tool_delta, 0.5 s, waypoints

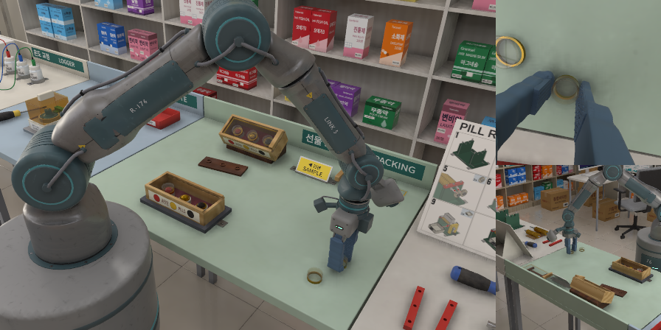R 236 710 765, -1 100 0, 59 0 81, 33. Base. Camera 1574, 1 52 85, 100 -2 0

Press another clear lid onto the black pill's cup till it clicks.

R508499475500500500494 B500500500
